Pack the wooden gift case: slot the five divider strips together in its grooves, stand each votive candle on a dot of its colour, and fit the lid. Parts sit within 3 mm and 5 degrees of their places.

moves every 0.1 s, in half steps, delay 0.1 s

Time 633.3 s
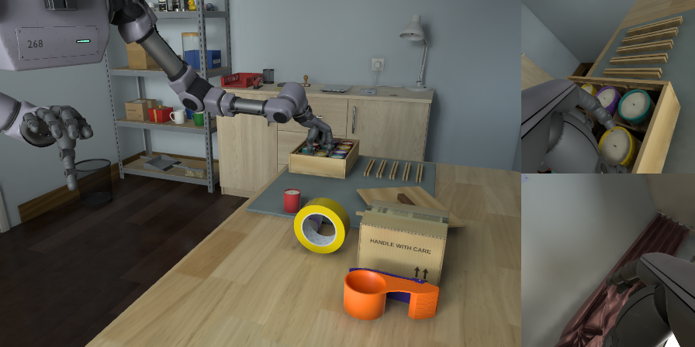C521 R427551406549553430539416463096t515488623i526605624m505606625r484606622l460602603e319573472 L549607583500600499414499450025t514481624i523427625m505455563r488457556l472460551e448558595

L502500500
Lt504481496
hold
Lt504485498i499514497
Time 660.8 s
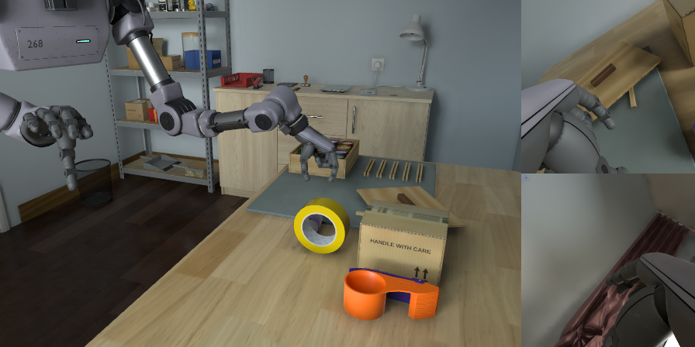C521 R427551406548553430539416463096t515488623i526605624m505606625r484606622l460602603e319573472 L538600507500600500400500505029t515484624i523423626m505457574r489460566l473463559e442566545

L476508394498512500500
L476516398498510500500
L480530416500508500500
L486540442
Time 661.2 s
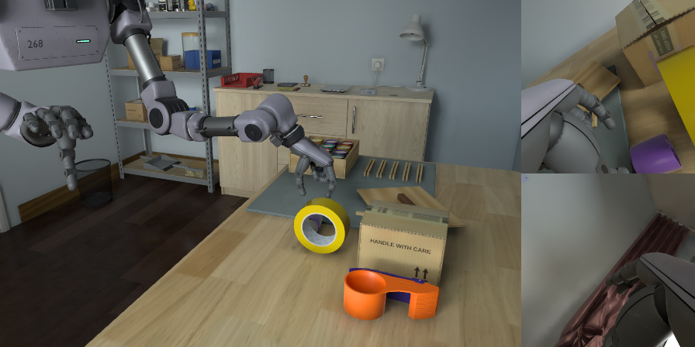C521 R427551406548553430539416463096t515488623i526605624m505606625r484606622l460602603e319573472 L534602488500600500401500512029t515484624i523423626m505457574r489460566l473463559e439562530

L492530472
hold
hold
hold
L494500490498504500500t500503500i500496500
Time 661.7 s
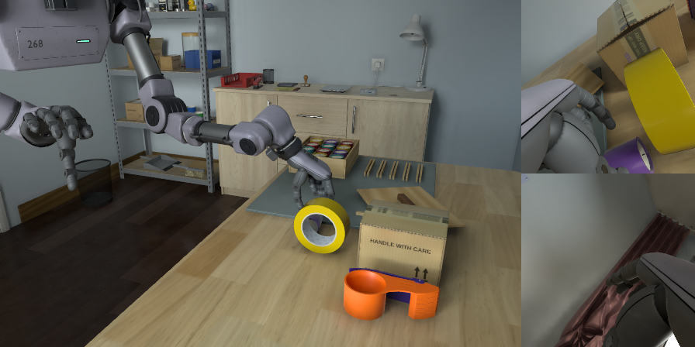C521 R427551406549553430539416463096t515488623i526605624m505606625r484606622l460602603e319573472 L532607480500600500401500514029t515484624i523423626m505457574r489460566l473463559e438560526

L488502482500508500500t500504500
L490502482
L496500492
Li500499500
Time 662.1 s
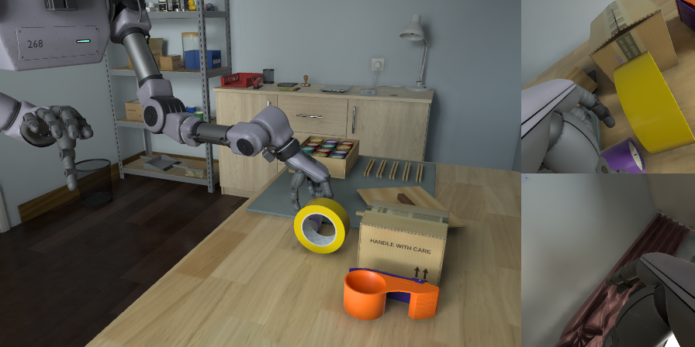C521 R427551406549553430539416463096t515488623i526605624m505606625r484606622l460602603e319573472 L530607478500600500402500518034t515487624i523420626m505457574r489460566l473463559e437560525

hold
hold
hold
hold
L500502500
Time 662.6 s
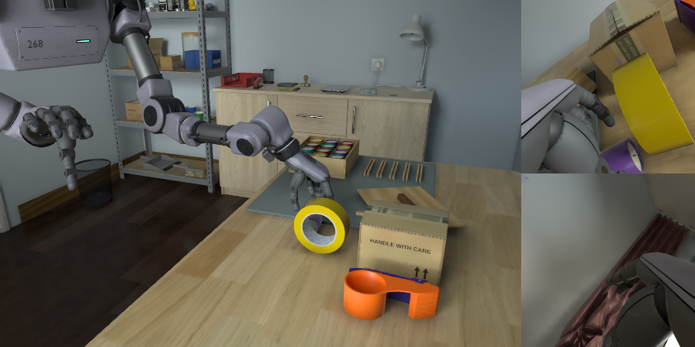C521 R427551406549553430539416463096t515488623i526605624m505606625r484606622l460602603e319573472 L530607478500600500402500518036t515488624i524419626m505457574r489460566l473463559e437560525

hold
hold
hold
L498524498
L498546498498498500500
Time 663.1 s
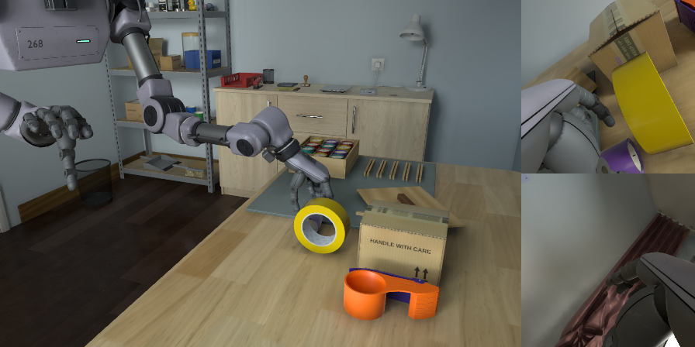C521 R427551406549553430539416463096t515488623i526605624m505606625r484606622l460602603e319573472 L530608478500600500402500518036t515488624i524419626m505457574r489460566l473463559e437560525

L498556500
L500548500500498500500
L500530500
hold
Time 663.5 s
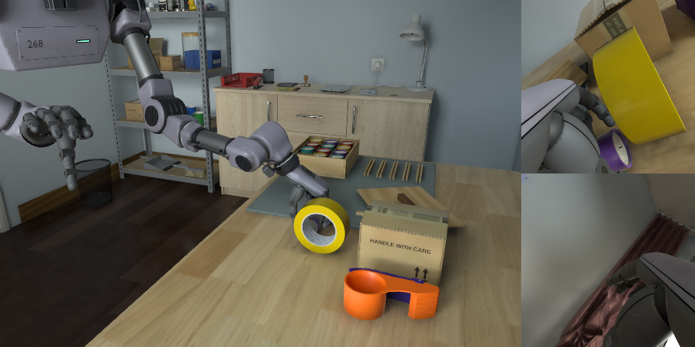C521 R427551406549553430539416463096t515488623i526605624m505606625r484606622l460602603e319573472 L530617478500600500401500517036t515488624i524419626m505457574r489460566l473463559e438560525

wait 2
Lt500498500i500502500
Lt500495500i499505500
hold
Lt500496500i499505500
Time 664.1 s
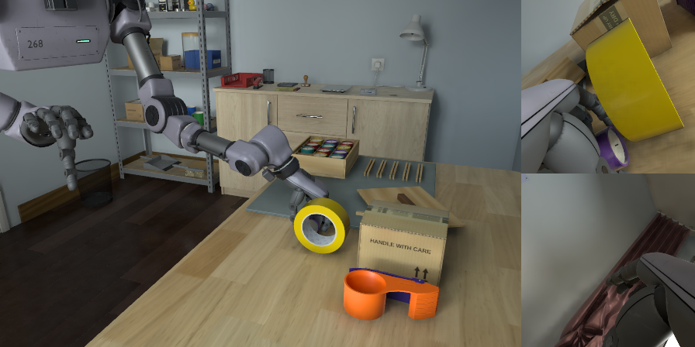C521 R427551406549553430539416463096t515488623i526605624m505606625r484606622l460602603e319573472 L530619477500600500401500516033t515487624i523421626m505457574r489460566l473463559e438560525

Lt500497500i499504500
Lt500497500
Lt500499500
Lt501497500i500504500m500500498r500500498l500500498
L500498500i500504499m500500497r500500497
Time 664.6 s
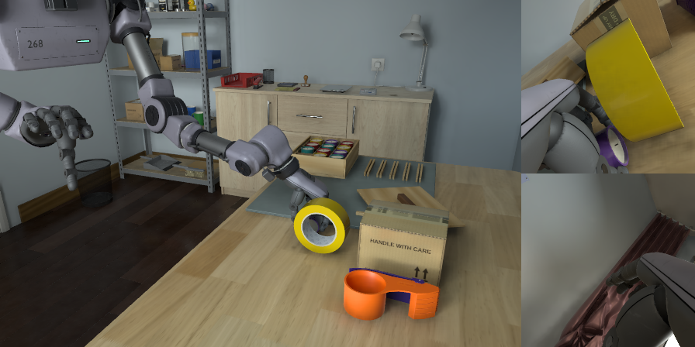C521 R427551406549553430539416463096t515488623i526605624m505606625r484606622l460602603e319573472 L530619477500600500401500517027t515483624i523426626m505457574r489460566l473463559e438560525

L502486504504500498500t501495499i500505499m500500497l500500497
L504472510510500498500m500500497r500499498
L504462514514500496500m500500497r500499498l500499498
L506460514514500496500t500495500
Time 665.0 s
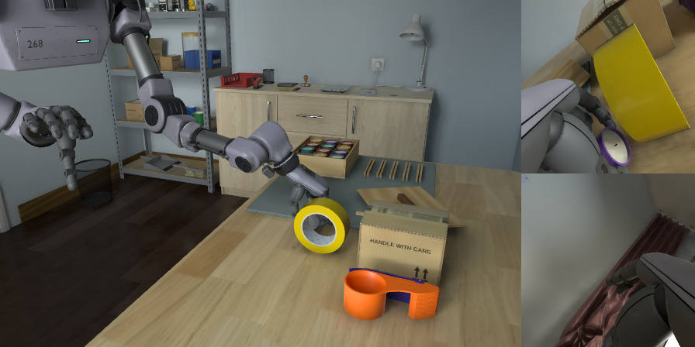C521 R427551406549553430539416463096t515488623i526605624m505606625r484606622l460602603e319573472 L530615479501600504401500516026t515483624i523427625m505456570r489459562l473462556e437560525

L506460516514500496500
L506460520516500494500
L506460522518500494500
L506464520518500496500
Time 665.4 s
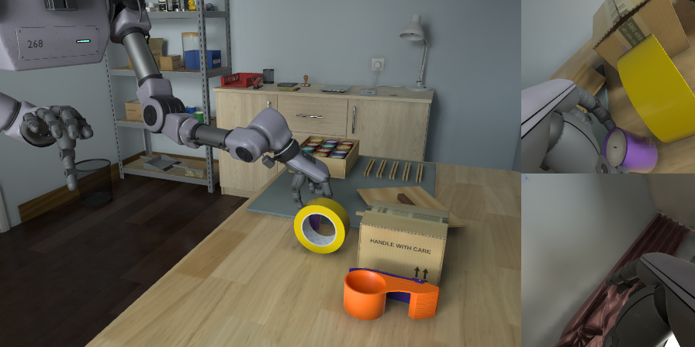C521 R427551406549553430539416463096t515488623i526605624m505606625r484606622l460602603e319573472 L531607483505599515401503517026t515483624i523427625m505456569r489459561l473462555e437560524

L506476512
L504490504504500498500
hold
hold
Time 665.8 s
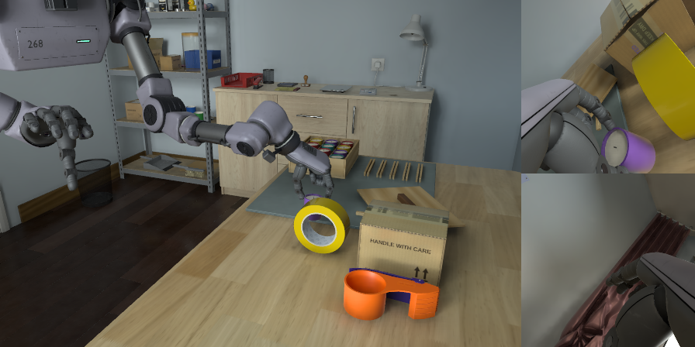C521 R427551406549553430539416463096t515488623i526605624m505606625r484606622l460602603e319573472 L532603485507598521401503517026t515483625i523427625m505456569r489459561l473462555e437559523

L500500500490500504500
L502498502480500506500
L502498506474500508500t501496500
L502500508472500508500
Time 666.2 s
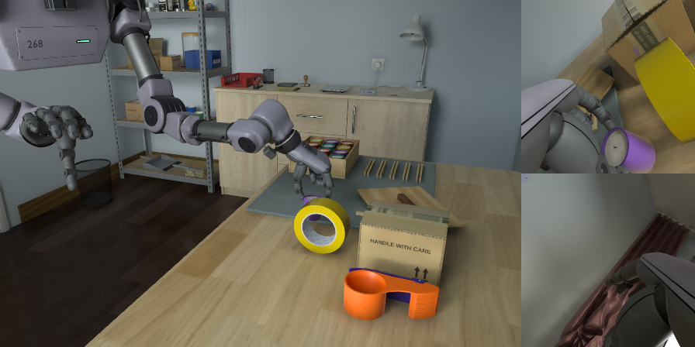C521 R427551406549553431539416463096t515488623i526605624m505606625r484606622l460602603e319573472 L532603485504599512401502517026t515483625i523427625m505456569r489459561l473462555e437560525

L502500506474500508500
L502500504478500508500m500500501
L500500502486500504500i500503500
L500500502494500502500
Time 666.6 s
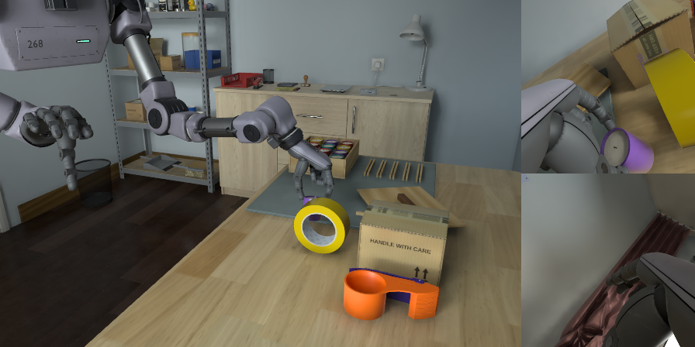C521 R427551406549553431539416463096t515488623i526605624m505606625r484606622l460602603e319573472 L532603486499600497401499517027t515483625i523427625m505456569r489459561l473462555e438563530

hold
hold
hold
hold
